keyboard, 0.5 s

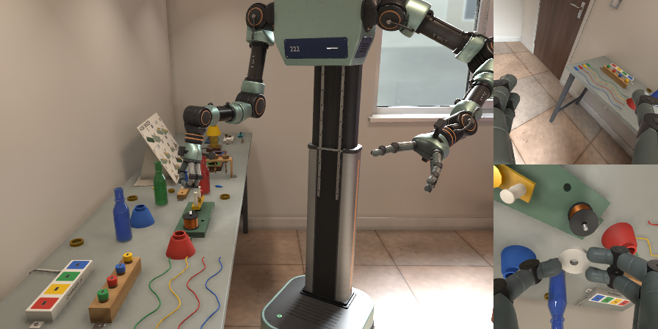R -205 429 1198, -18 95 -24, 53 -12 -84, 24, tips 0 -23 130, 12 19 131, -12 17 130. L 367 276 889, -79 29 -54, -61 -32 73, 126, tips 0 75 145, 12 -74 147, -12 -74 147. Base. Camera 577, -1 28 96, 100 2 0

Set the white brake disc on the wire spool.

R> d9 f53 s20 i13 e1 l9 x15 L> f1 s1
